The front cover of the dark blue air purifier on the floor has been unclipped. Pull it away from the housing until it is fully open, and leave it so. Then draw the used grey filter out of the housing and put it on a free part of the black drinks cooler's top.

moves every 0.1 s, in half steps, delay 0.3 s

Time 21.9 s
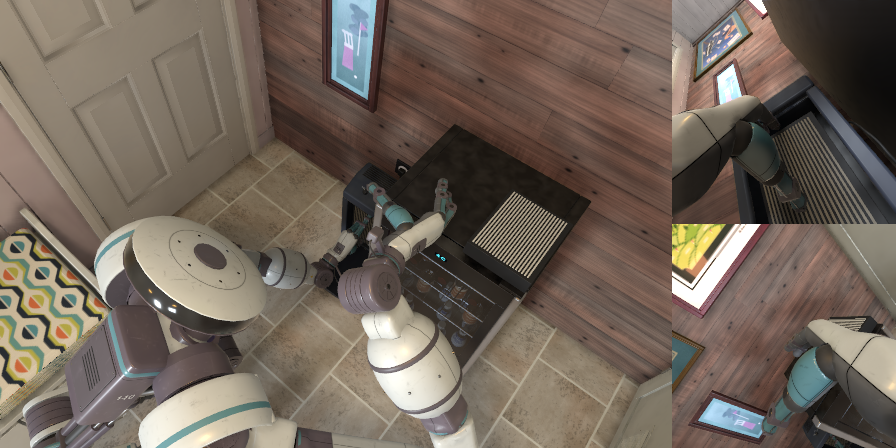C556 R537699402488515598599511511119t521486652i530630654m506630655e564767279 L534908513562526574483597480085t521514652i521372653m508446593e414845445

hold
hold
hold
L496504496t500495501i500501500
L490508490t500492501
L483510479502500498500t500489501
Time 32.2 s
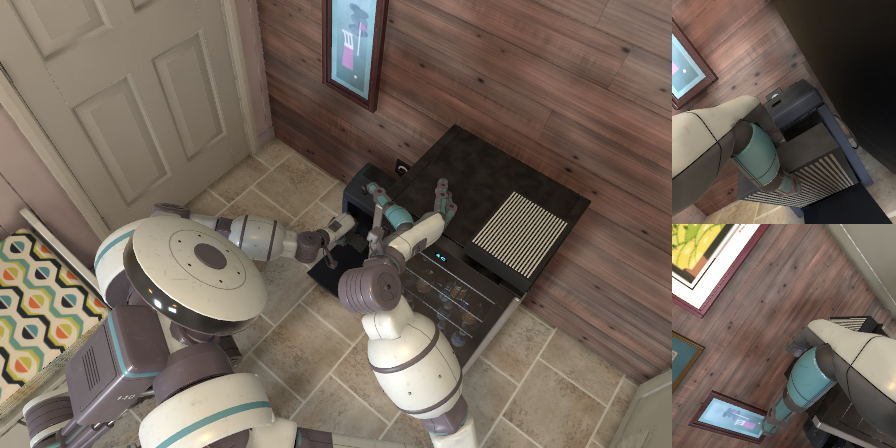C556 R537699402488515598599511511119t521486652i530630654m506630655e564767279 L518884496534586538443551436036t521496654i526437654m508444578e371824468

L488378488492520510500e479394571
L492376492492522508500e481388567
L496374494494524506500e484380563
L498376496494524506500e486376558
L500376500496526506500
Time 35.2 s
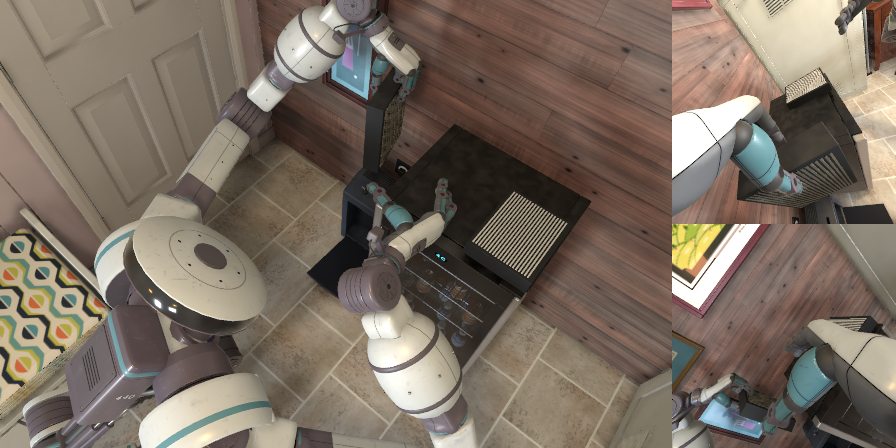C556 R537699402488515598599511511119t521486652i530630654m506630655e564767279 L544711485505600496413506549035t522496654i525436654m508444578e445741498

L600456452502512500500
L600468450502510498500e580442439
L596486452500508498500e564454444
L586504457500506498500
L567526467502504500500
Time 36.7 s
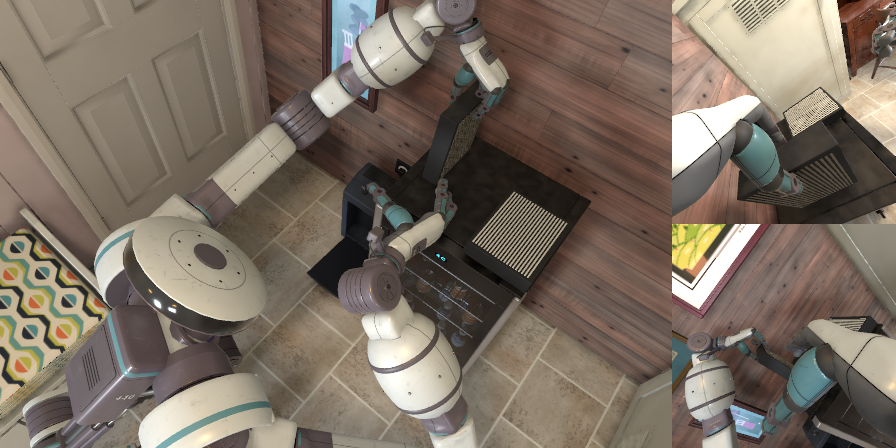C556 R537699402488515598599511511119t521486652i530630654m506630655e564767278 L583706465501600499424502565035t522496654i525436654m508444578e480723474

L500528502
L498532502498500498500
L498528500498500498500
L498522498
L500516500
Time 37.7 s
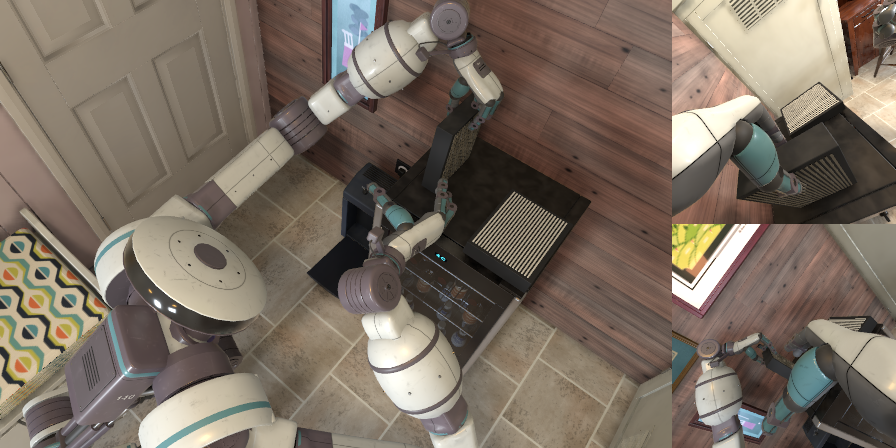C556 R537699402488515598599511511119t521486652i530630654m506630655e564767278 L583715465504600498424504565035t521496654i525436654m508444578e478732478

Lt502484501i503515494
Lt501495500i501505498
L500502500t500501500i500499500
L500500500
hold
L500498502t500500501i500499500
L500496502t500502500i499497499
L500492500t500507500i498490500m500502503
L500478498t501512498i498481500m500501505
L500460500t501512498i497478501m500501510
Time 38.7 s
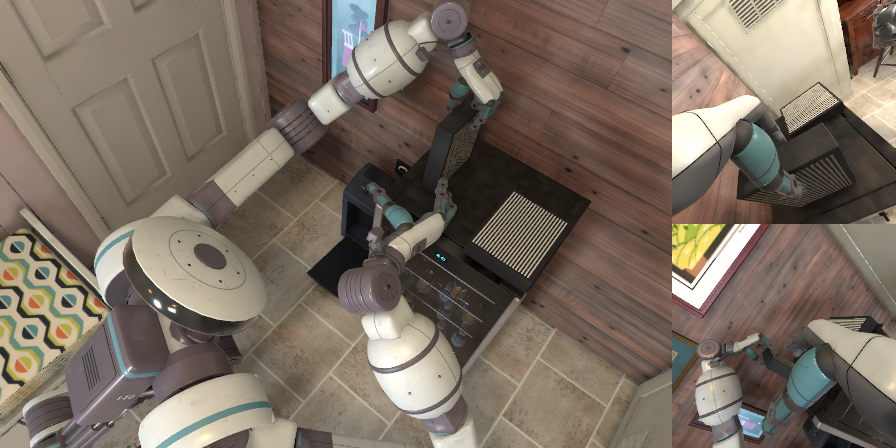C556 R537699402488515598599511511119t521486652i530630654m506630655e564767278 L583715465503600498424504565040t521499654i525433654m508444578e478732478

L498440502498500498500t501508498i498478500
L490428508494500494500i498479500m500499505
L467430527487500485500i499479500m500500505e473478519
L442440550481500477500i500479500m500500504
L425452565477500473500i501482500
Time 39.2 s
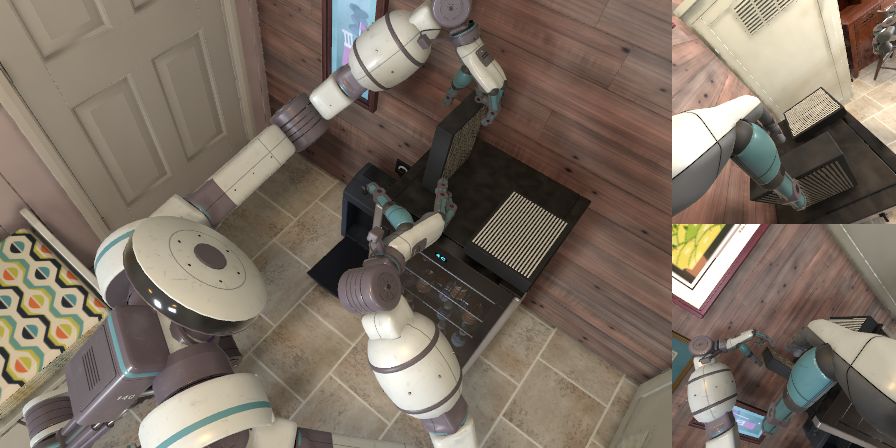C556 R537699402488515598599511511119t521486652i530630654m506630655e564767279 L582704465505600496424506565069t522513652i521402654m508446589e479724475

R500500502 L428460561475500473500
L444470548479500477500i500490498
L461480535485500483500
L479490517
hold
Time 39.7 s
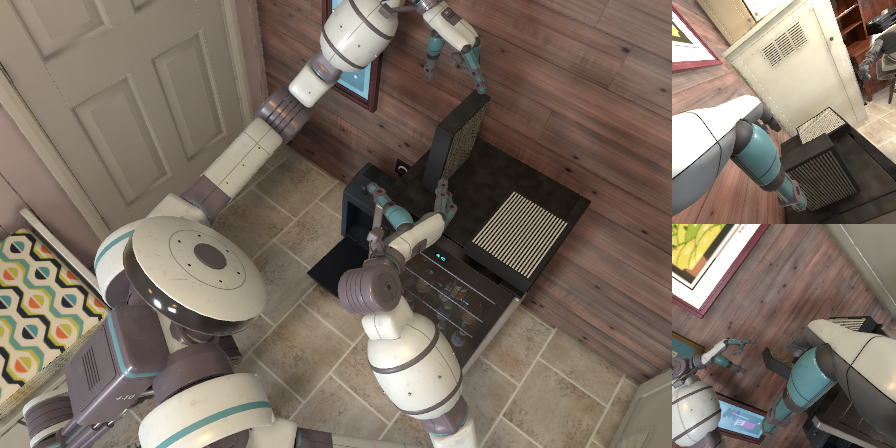C556 R537699402488515598599511511119t521486652i530630654m506630655e564767278 L568691478525594478428533561083t522513652i522375654m508446593e466731486

L500500500
hold
hold
hold
hold
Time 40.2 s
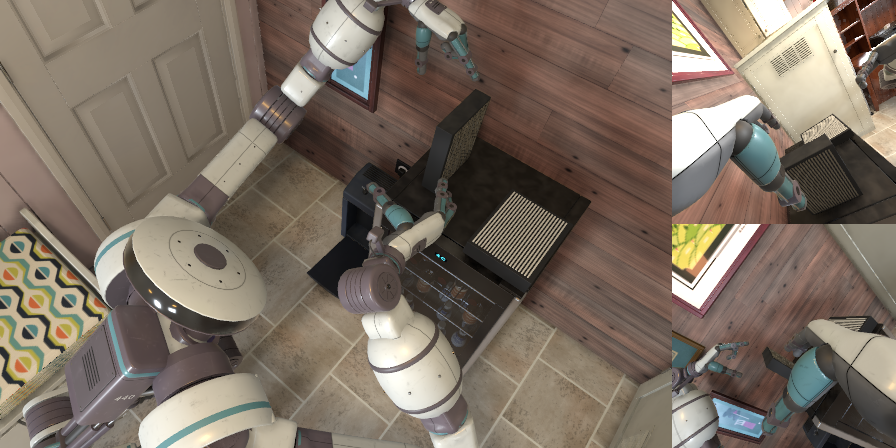C556 R537699402488515598599511511119t521486652i530630654m506630655e564767279 L565690480528593475429538560085t522513652i521371653m508446593e464732488

L502500498
hold
hold
L500500500
hold
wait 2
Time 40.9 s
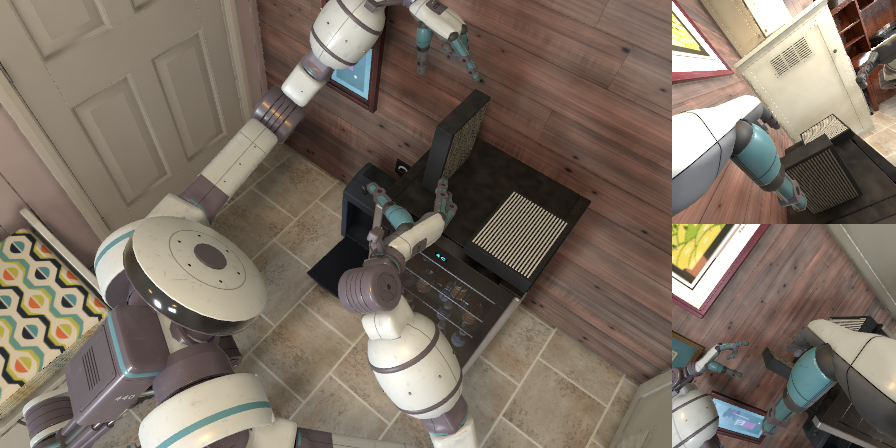C556 R537699402488515598599511511119t521486652i530630654m506630655e564767278 L566690480528593475429537560085t522513652i521371653m508446593e465732488

hold
hold
hold
hold
hold
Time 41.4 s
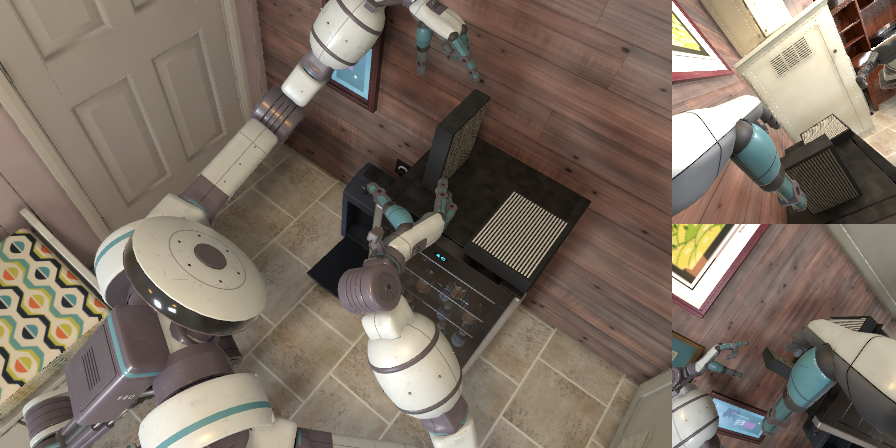C556 R537699402488515598599511511119t521486652i530630654m506630655e564767278 L566690480528593475429537560085t522513652i521371653m508446593e465732488

hold
hold
hold
hold
hold
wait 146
done
